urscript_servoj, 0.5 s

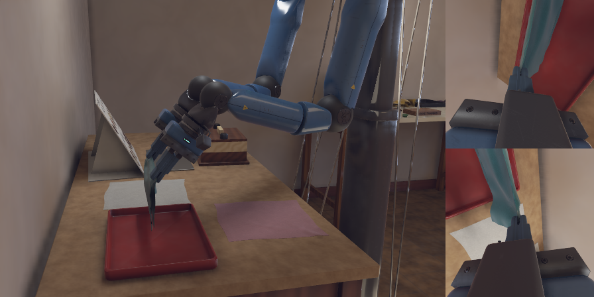R joints -35 18 83 -24 -71 -49, 600 44 165, 62 -4 -78, 78 -5 62, 2. L joints 3 7 99 5 -67 -97, 613 223 164, 62 -5 -78, -78 5 -62, 2. Torso joints 801. Base. Camera 745 1163 460, -29 -93 -24, -96 29 1
servoj([-0.6142, 0.3165, 1.4569, -0.4247, -1.2474, -0.8631]) # right
rq_move(249) # right
servoj([0.0447, 0.1171, 1.7262, 0.0810, -1.1780, -1.6886]) # left
rq_move(249) # left
set_torso([0.801])
set_base([0.000, 0.000, 0.0000])

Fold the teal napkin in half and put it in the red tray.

servoj([-0.6329, 0.5059, 1.1467, -0.4757, -1.1224, -0.7798]) # right
rq_move(255) # right
servoj([0.1387, 0.2499, 1.5380, 0.1478, -1.1060, -1.7992]) # left
rq_move(244) # left
set_base([0.000, 0.000, 0.0001])
